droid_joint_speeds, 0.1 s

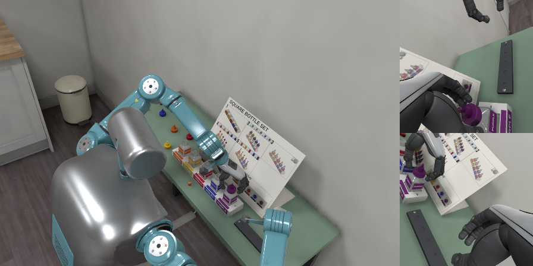R joints 126 88 -86 125 96 -76 17, 439 -341 153, -1 0 -100, 92 39 -1, 25, tips 15 27 124, 24 67 125, 6 66 125. L joints 140 4 -115 101 93 -40 56, 477 -104 105, 0 1 -100, -70 72 1, 44, tips 15 -17 124, 23 -76 125, 6 -76 125. Torso joints 199. Base. Camera -148 -657 1092, 47 58 -66, 81 -59 6

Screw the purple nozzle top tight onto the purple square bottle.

[0.00, -0.02, 0.00, -0.01, 0.00, -0.01, 0.01, 0.74, 0.000, 0.000, 0.000, 0.000, 0.000, 0.000, 0.000, 0.000, 0.000, -0.23, -0.34, 0.48, -0.14, -0.46, -1.60, 2.03, 0.54, 0.000, 0.000, 0.000, 0.000, 0.000, 0.000, 0.000, 0.000, 0.000, -0.002, 0.000, 0.000, 0.00]
